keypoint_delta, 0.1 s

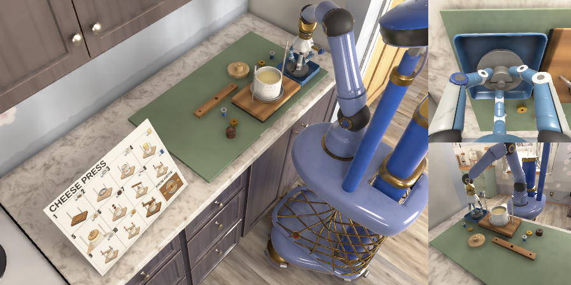R 368 1168 1371, -1 100 0, -96 -1 -29, 33, tips 0 -21 146, 23 13 145, -23 13 145. Base. Camera 1231, -1 78 62, 100 1 0

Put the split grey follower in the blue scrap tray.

R500508500485501496513501505t500506498i490495497m509495497 B500500500
